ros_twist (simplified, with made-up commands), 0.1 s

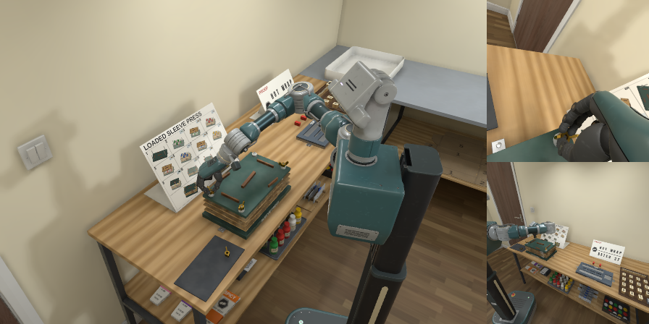R 526 -138 147, -1 0 -100, 92 39 -1, 7, tips 17 36 122, 23 56 123, 6 60 123, -10 41 64, -22 39 58. Base. Camera 157 810 1062, 20 -76 -61, -97 -25 0

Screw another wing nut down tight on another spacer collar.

twist: {linear: {x: 0.006, y: 0.000, z: 0.004}, angular: {x: -0.04, y: 0.01, z: -1.75}}
gripper: {position: 0.006}
thumb: {thumb_x: -0.021, thumb_y: -0.116, thumb_z: 0.067}
index: {index_x: 0.007, index_y: 0.056, index_z: 0.029}
middle: {middle_x: 0.001, middle_y: 0.053, middle_z: 0.028}
ring: {ring_x: 0.000, ring_y: 0.000, ring_z: 0.000}
little: {little_x: 0.000, little_y: 0.000, little_z: 0.000}
cmd_vel: {linear: {x: 0.000, y: 0.000}, angular: {z: 0.00}}
